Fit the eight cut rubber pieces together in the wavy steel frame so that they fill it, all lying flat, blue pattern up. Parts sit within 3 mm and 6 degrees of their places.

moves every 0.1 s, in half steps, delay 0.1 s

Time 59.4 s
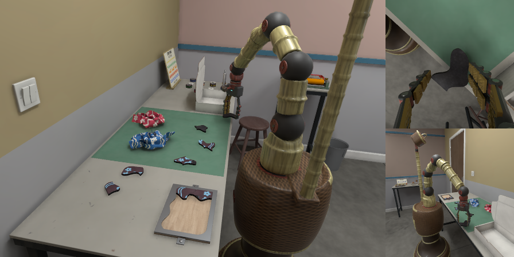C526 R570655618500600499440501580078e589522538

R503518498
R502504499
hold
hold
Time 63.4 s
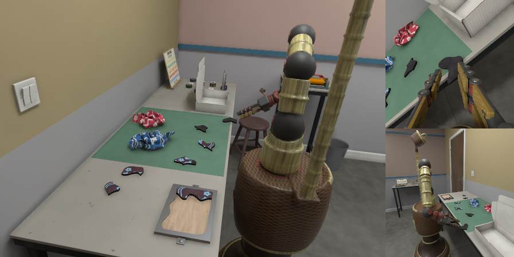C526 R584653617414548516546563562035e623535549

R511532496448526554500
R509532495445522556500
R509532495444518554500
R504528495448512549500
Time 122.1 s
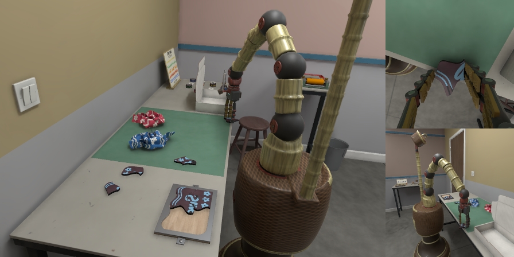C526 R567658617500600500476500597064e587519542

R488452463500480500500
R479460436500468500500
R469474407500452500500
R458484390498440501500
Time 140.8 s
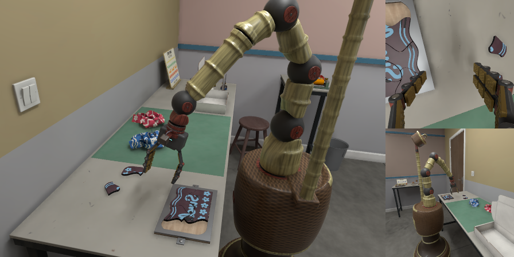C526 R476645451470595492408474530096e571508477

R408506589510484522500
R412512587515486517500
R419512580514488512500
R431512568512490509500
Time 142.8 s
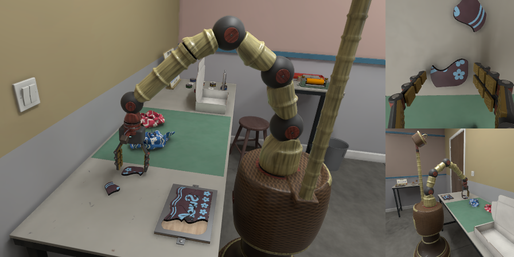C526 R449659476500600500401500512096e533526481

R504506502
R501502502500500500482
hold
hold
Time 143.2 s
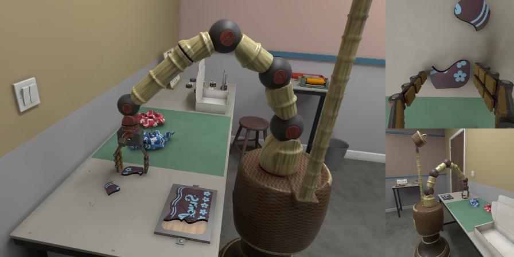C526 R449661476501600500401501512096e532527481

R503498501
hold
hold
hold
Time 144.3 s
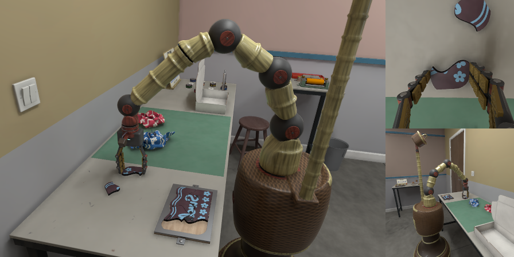C526 R449661476501600500401501512081e532527481

R503462501498498501500
R508452498498494501500
R514448489500482500500
R525456476500468500500
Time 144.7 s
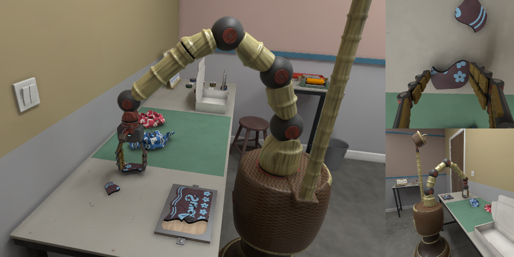C526 R449655476500600499401500511081e535524481

R535470461500452500500
R545484450500438500500
R551492445500430500500
R554494442500426500500
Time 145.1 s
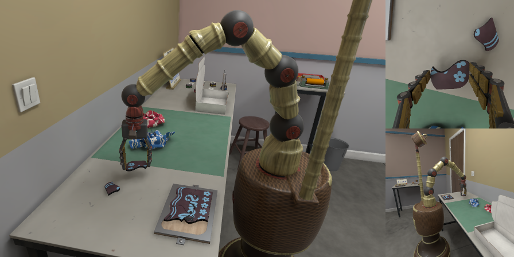C526 R457649467500600500404500473081e543518477

R556492441499424498500
R556490441499424498500
R555488440500424500500
R555488440500424500500
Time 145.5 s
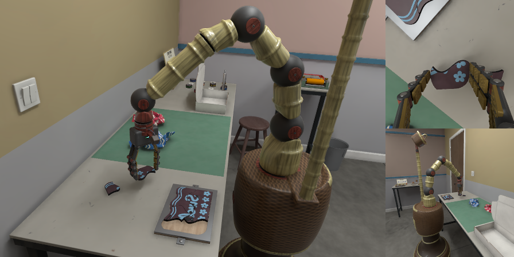C526 R468648455500600500430500428081e551515473

R555486440499424498500
R556488441499424498500
R556490441499426498500
R556494441499426498500
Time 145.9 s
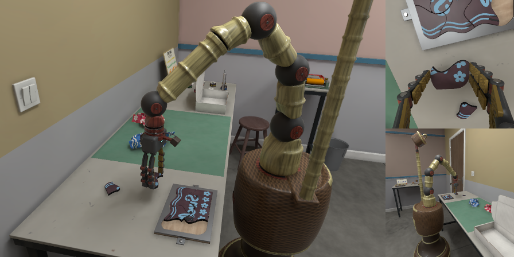C526 R478646442500600500477500403081e558512469

R556494441499424498500
R556496441497424499500
R553498441498424501500
R556502441500424500500
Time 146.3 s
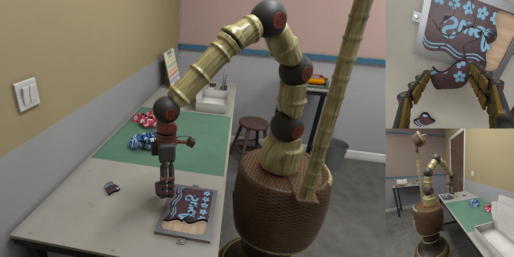C526 R489646430500600500529500404081e564511466

R555502440500424500500
R556502441499426498500
R556504441499426498500
R554506442499426498500
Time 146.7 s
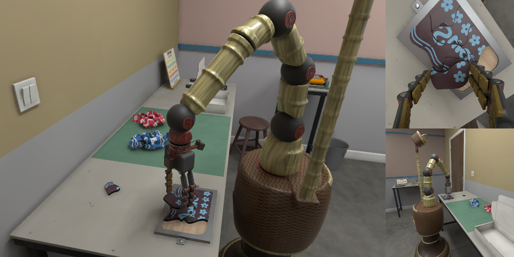C526 R500647418500600501574500433081e568510461

R550512447497432499500
R543516454497440499500
R532522467497456499500
R521524481499472498500
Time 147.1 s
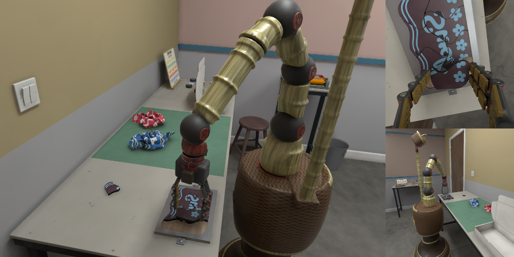C526 R509650408500600500595500468081e569511458

R511522491500486500500
R505514497
R503504501
hold
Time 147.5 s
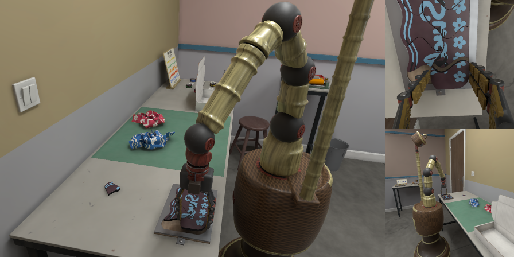C526 R511655405500600501598500482081e568513455

hold
hold
R501498502
R502502503
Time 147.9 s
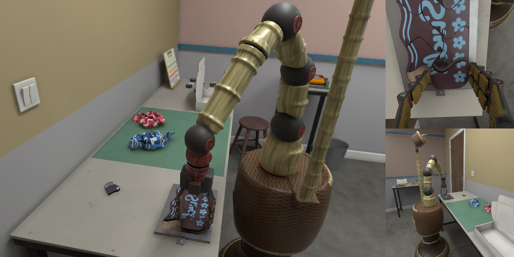C526 R511655405500600500598500482081e568513455

R502506503
R502508503
R501506502
R502504503
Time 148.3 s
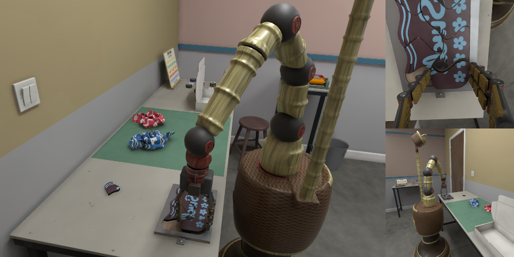C526 R511657406500600500598500481081e567513454

R503502505
hold
R504500502
hold
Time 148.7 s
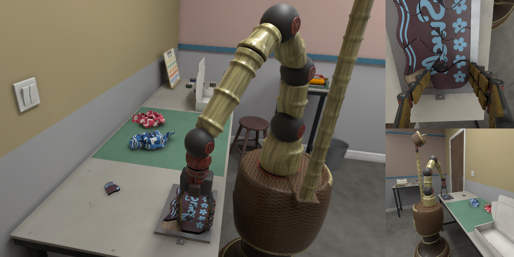C526 R511658406500600500598500481081e567514454

hold
R503498501
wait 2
R503498501499500498509
hold
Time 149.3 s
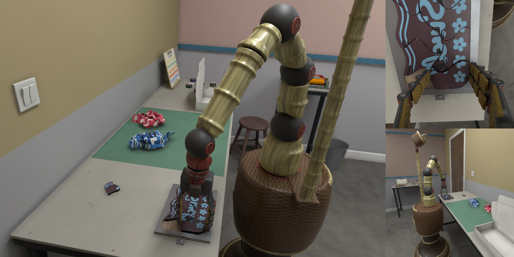C526 R512658406500600501598500481081e567514454

hold
hold
hold
hold
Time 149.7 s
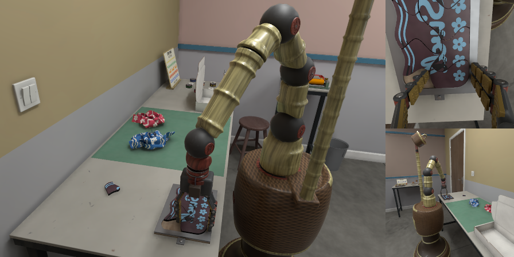C526 R512658406501600500598499481090e566514454

hold
hold
R501488502
R499480503
R491470508498502504500
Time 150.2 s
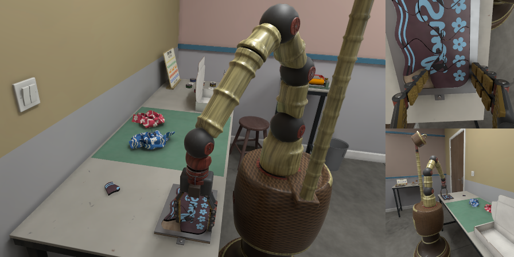C526 R511657406501600500598499481090e567513455

R479464515496506505484
R453460527495512508500
R430464539493516511500
R409470551489520516500
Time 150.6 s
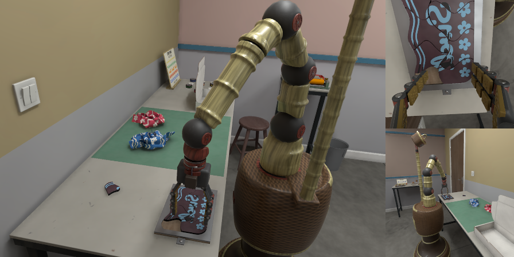C526 R505651409497600497597502476090e568511460

R399474557487524522500
R392474561487526526500
R389478560487526529500
R389482560487526529500
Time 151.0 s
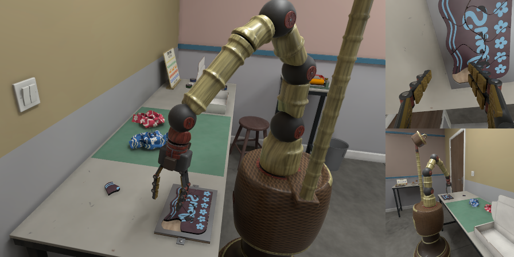C526 R484646421482598490591512460074e566510467

R389488560488526528500
R389492560489526525500
R389498560491526519500
R388502562491526517500
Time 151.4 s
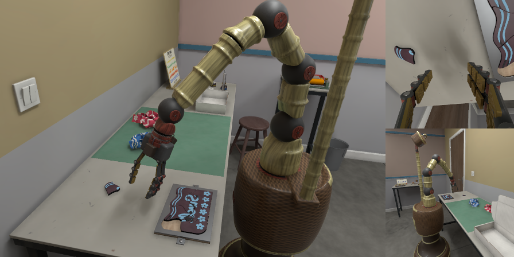C526 R462645432464592486579522443074e560513470

R390508562494524513500
R403510557496522509500
R417510549497520506500
R441506535497514506500
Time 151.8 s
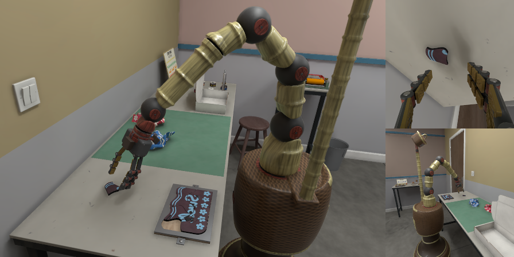C526 R440647444456589489567524430074e548518472

R462502522498508504500
R483498510499504503500
hold
hold
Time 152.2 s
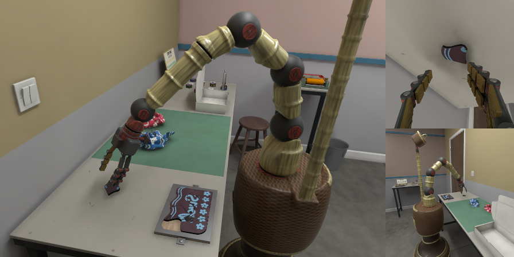C526 R433648448454588490563524426074e545520472

hold
hold
R502500503501500495500
R502506503502500487500
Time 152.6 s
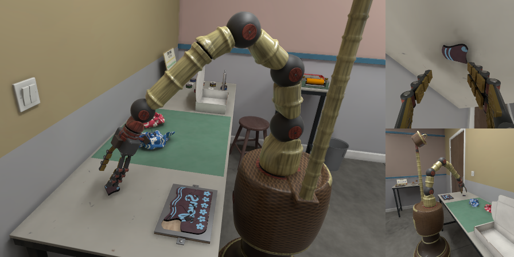C526 R433649448455589491563524426074e544521472

R502512503505500474500
R502520503507500461500
R501526506511500452500
R501530506510500450500
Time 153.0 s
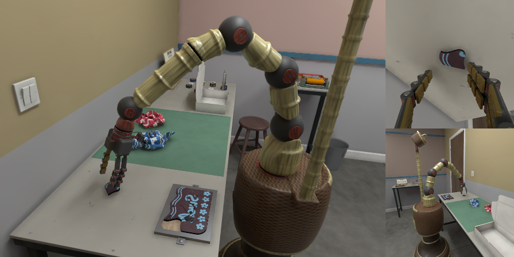C526 R433653448478597495567512427074e534526470

R503528505508500458500
R505524504506502471500
R505518504503500485500
R504510502501500495500
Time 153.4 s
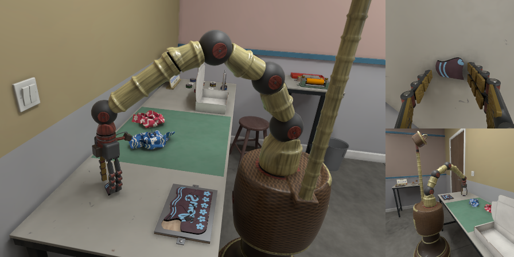C526 R433658449500600500569500427074e523535468

R504506502
R503504501500500500483
R501502502
hold
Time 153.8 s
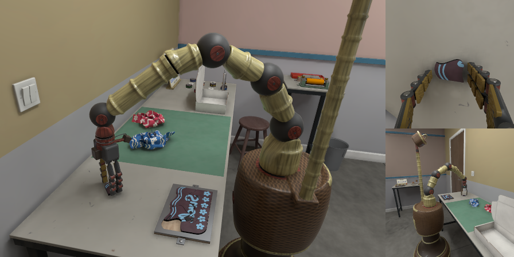C526 R433660449501600500569499427074e522536468

hold
hold
hold
hold
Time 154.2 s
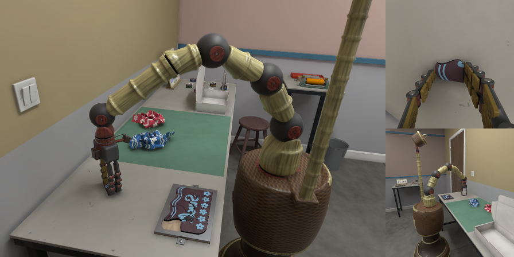C526 R433660449501600500569499427060e522537468

hold
hold
hold
R503488501
R503480501
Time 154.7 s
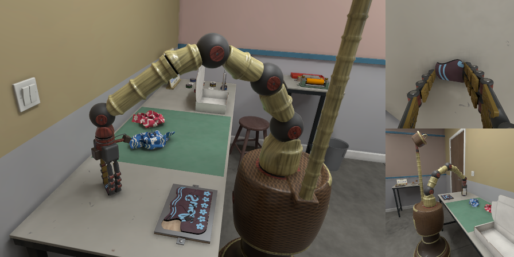C526 R433660449501600500569499427060e522537468

R506464499
R513456495500496500500
R530452480500488500500
R551458465500480500500
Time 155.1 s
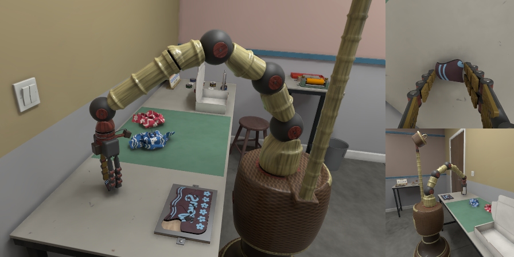C526 R436652447501600500571499430060e526532468

R575470446500472500500
R591480435500464500500
R602486426500460500500
R606484424500458500500
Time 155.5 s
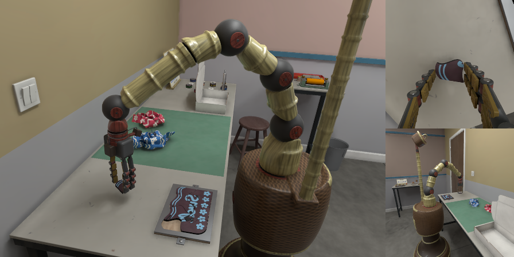C526 R452648434500600500585500448060e538524463

R606486424499458498500
R606490424499456498500
R606496424499456498500
R606502424499458498500
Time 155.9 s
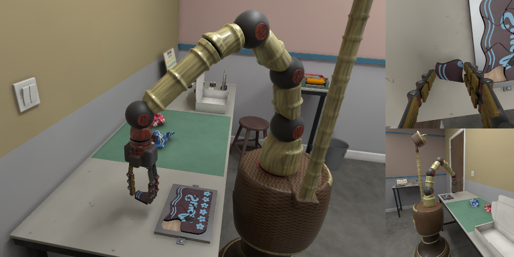C526 R471647421500600500596500472060e548519460

R597508429499462498500
R586516438499466498500
R566524454499474498500
R543524470499482498500
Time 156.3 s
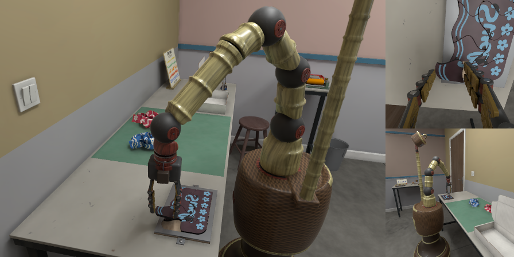C526 R490650407500600501600500497060e558516455

R522522487
R509516495
R503508501499500498500
hold
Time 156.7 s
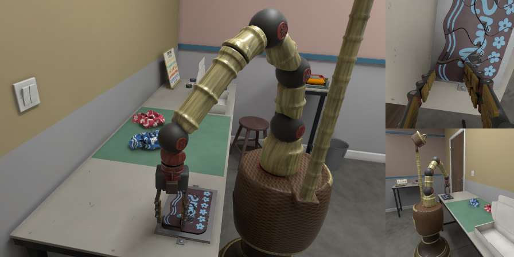C526 R494654404501600501600499503060e558517452

hold
hold
R501498502
R501504502
R501508502
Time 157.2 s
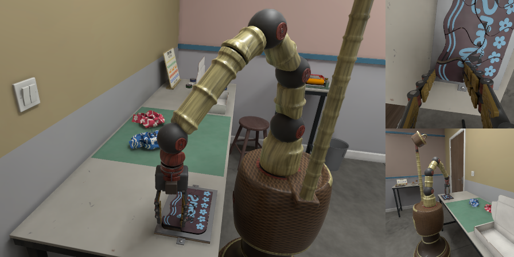C526 R493655404501600500600499503060e557518452

R503508501
R503504501
R504502502
hold
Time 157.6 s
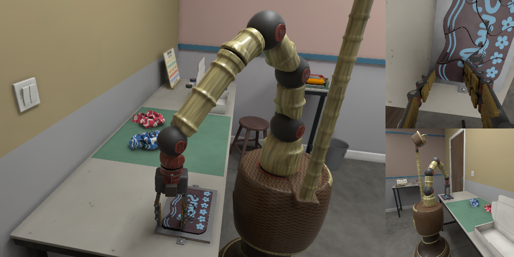C526 R494657404501600500600499503060e557518451

R502500503
hold
R504500502
hold
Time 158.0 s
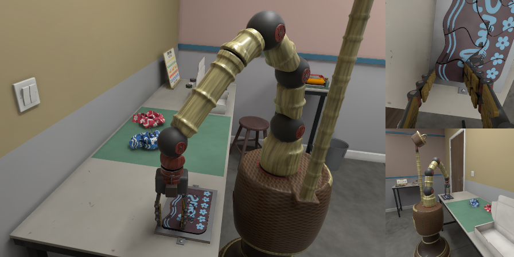C526 R494657404501600500600499503060e557518451

hold
R504498502500500500508
hold
hold
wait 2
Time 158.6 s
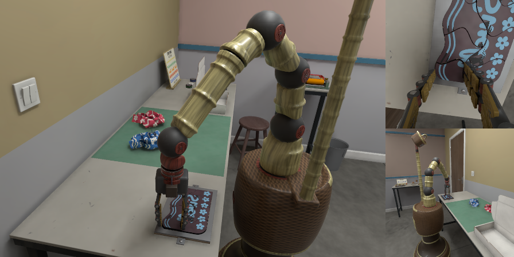C526 R494657404501600500600499503061e557518451

R503496501
hold
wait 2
R501490502
R502480503500500500540
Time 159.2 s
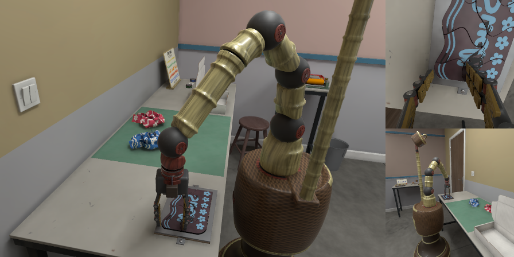C526 R494657404501600500600499503068e557518451

R504464507498500504540
R509450511495500508540
R514438520493500511540
R521430527490500515540
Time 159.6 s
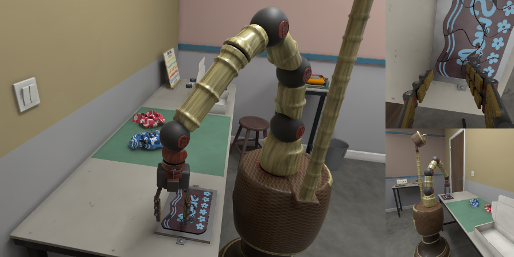C526 R494652405499600499600501503072e561515454

R525426534486500520540
R526424536484500521540
R523432535486500520535
R519442528489500516500
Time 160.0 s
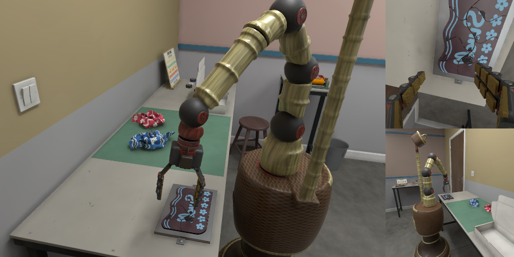C526 R499636412484598489599516502110e581505470

R514458520493500511500
R510472513495500508500
R505486509
hold
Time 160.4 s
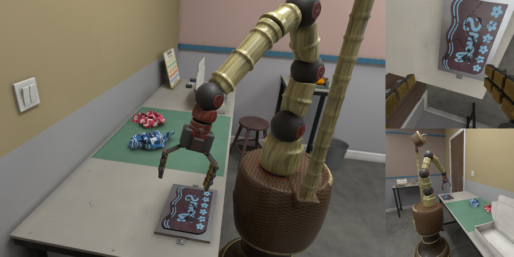C526 R501629415477596484597524501131e589503476

Re492494495
R503496501
hold
hold
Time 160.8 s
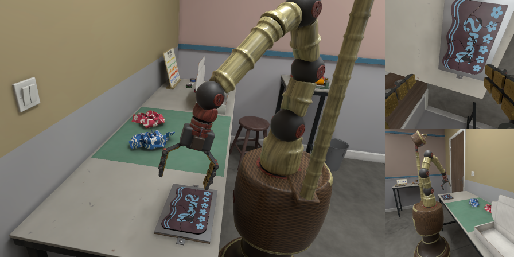C526 R501629415477596484597524501131e589502476

hold
hold
hold
hold
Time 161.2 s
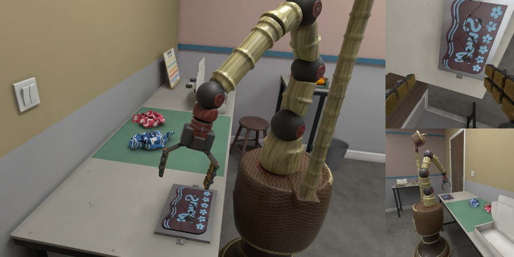C526 R502629416477596484597524501131e589503476

hold
hold
hold
hold
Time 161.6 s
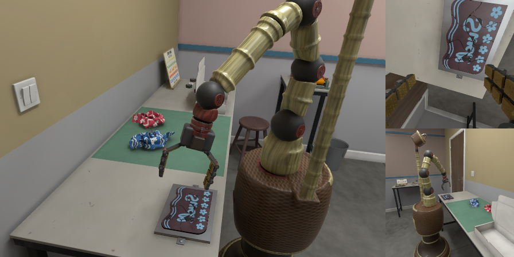C526 R502629415477596484597524501131e589503476

done
